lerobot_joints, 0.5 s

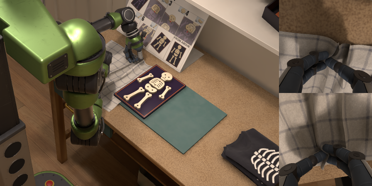R joints -39 6 98 27 -74 134, 417 107 815, 1 -1 -100, -12 -99 1, 0, tips 0 -7 140, 12 3 143, -12 7 141. L joints -5 36 53 39 -83 95, 675 99 815, 1 2 -100, 5 -100 -2, 0, tips 0 8 141, 12 -2 144, -12 -4 144. Torso joints 627. Base. Camera -484 -903 2248, 53 43 -73, 69 -72 7
{"right_j1.pos": -38.5, "right_j2.pos": 5.5, "right_j3.pos": 97.5, "right_j4.pos": 27.4, "right_j5.pos": -73.9, "right_j6.pos": 134.5, "right_grip.pos": 0, "right_thumb_x.pos": 0.0, "right_thumb_y.pos": -7.3, "right_thumb_z.pos": 139.9, "right_index_x.pos": 11.5, "right_index_y.pos": 3.1, "right_index_z.pos": 143.2, "right_middle_x.pos": -11.5, "right_middle_y.pos": 6.9, "right_middle_z.pos": 141.1, "left_j1.pos": -5.4, "left_j2.pos": 35.6, "left_j3.pos": 53.1, "left_j4.pos": 38.7, "left_j5.pos": -83.1, "left_j6.pos": 95.4, "left_grip.pos": 0, "left_thumb_x.pos": 0.0, "left_thumb_y.pos": 8.1, "left_thumb_z.pos": 141.1, "left_index_x.pos": 11.5, "left_index_y.pos": -2.3, "left_index_z.pos": 144.2, "left_middle_x.pos": -11.5, "left_middle_y.pos": -4.2, "left_middle_z.pos": 143.8, "t1.pos": 626.8, "forward.pos": 0.0, "left.pos": 0.0, "turn_left.pos": 0.0}

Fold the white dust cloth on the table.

{"right_j1.pos": -37.8, "right_j2.pos": 4.9, "right_j3.pos": 99.5, "right_j4.pos": 27.9, "right_j5.pos": -75.3, "right_j6.pos": 134.5, "right_grip.pos": 0, "right_thumb_x.pos": 0.0, "right_thumb_y.pos": 10.6, "right_thumb_z.pos": 131.6, "right_index_x.pos": 11.5, "right_index_y.pos": -17.2, "right_index_z.pos": 134.6, "right_middle_x.pos": -11.5, "right_middle_y.pos": -1.9, "right_middle_z.pos": 138.5, "left_j1.pos": -5.4, "left_j2.pos": 35.0, "left_j3.pos": 55.1, "left_j4.pos": 39.8, "left_j5.pos": -84.2, "left_j6.pos": 96.2, "left_grip.pos": 0, "left_thumb_x.pos": 0.0, "left_thumb_y.pos": -10.6, "left_thumb_z.pos": 131.2, "left_index_x.pos": 11.5, "left_index_y.pos": 14.5, "left_index_z.pos": 134.5, "left_middle_x.pos": -11.5, "left_middle_y.pos": 12.8, "left_middle_z.pos": 135.7, "t1.pos": 626.4, "forward.pos": 0.0, "left.pos": 0.1, "turn_left.pos": 0.0}
